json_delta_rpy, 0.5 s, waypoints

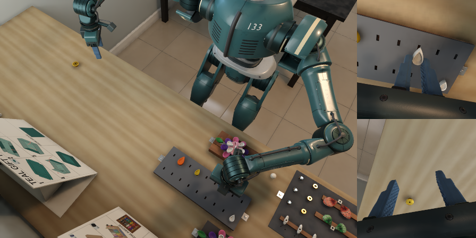R 361 -480 158, 1 0 -100, 77 64 1, 62. L 518 249 61, 1 0 -100, -3 100 0, 16. Base. Camera 806 255 962, -40 -29 -87, -59 81 1

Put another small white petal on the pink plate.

{"right": {"position": {"x": -0.1, "y": 0.0, "z": 0.0}}, "left": {"position": {"x": -77.9, "y": -15.3, "z": 34.1}, "rotation": {"roll": -0.4, "pitch": 0.3, "yaw": 17.7}, "grip": 0.11}, "base": {"forward": 0.0, "left": -0.1, "turn_left": 0.0}}
